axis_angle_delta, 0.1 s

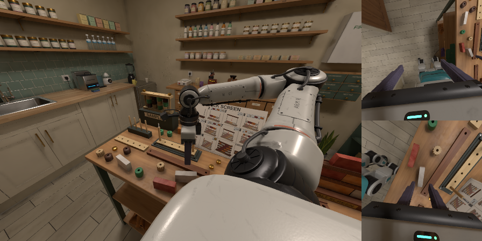R 254 -425 150, -1 0 -100, 39 -92 0, 47. L 363 85 492, 0 0 -100, 0 -100 0, 128. Base. Head -63 29. Camera 111 -81 525, 40 -78 -48, -89 -45 0

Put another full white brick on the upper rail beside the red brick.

right position: 0.3 0.5 -3.4; rotation: 0.17 -0.65 0.74 1.0
left position: 0.0 0.0 0.0
